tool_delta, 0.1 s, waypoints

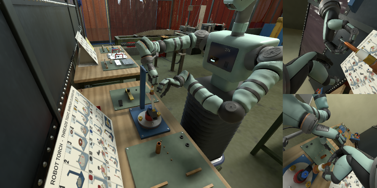R 63 339 606, -1 100 4, 37 4 -93, 4, tips 14 24 91, 16 45 93, 5 36 62. L 99 341 532, -59 55 -60, 38 84 39, 35, tips 13 -16 105, 20 -63 105, 5 -63 105. Base. Camera 624, 1 55 84, 100 -1 0

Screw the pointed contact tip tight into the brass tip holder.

R499500501500500513496t501509496i501495495m500500497 L499500500500500500501t500501500i500500500m500500500 B500500500
